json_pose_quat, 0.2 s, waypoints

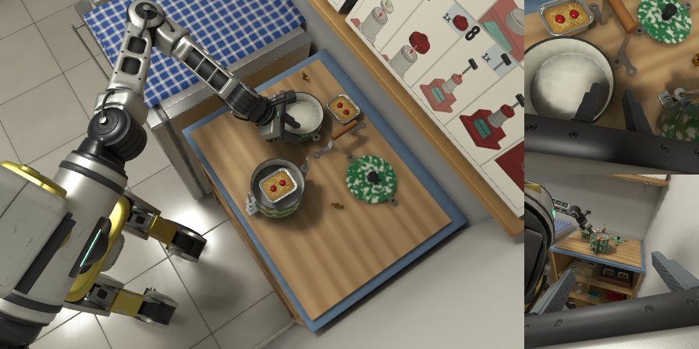R 180 -270 313, 41 90 -15, 87 -33 37, 110. L 359 475 69, 61 19 -77, 30 -95 0, 34. Base. Camera 451 22 1055, -12 30 -95, 93 38 0
{"right": {"position": [0.180, -0.270, 0.313], "rotation": [0.244, -0.546, -0.524, -0.607], "gripper": 0.110}, "left": {"position": [0.359, 0.475, 0.069], "rotation": [0.050, -0.928, -0.144, -0.339], "gripper": 0.034}, "base": [0.000, 0.000, 0.000]}

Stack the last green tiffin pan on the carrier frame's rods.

{"right": {"position": [0.179, -0.270, 0.314]}, "left": {"position": [0.372, 0.480, 0.046], "rotation": [0.049, -0.929, -0.140, -0.340]}}
